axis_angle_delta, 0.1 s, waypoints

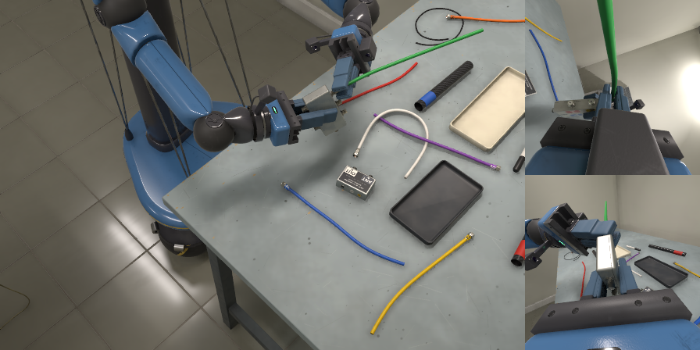R 557 -124 174, 56 82 -8, 83 -56 4, 24. L 573 -104 223, 39 -92 0, -45 -19 87, 10. Base. Camera 876 -720 932, -35 44 -83, 79 61 -1

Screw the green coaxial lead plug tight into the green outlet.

right position: 0.0 0.0 0.2; rotation: 0.95 -0.28 0.17 1.1; gripper: 0.1
left position: -0.2 -0.1 0.2; rotation: -0.48 -0.77 -0.42 10.8; gripper: 0.0
base: 0.0 0.0 0.0
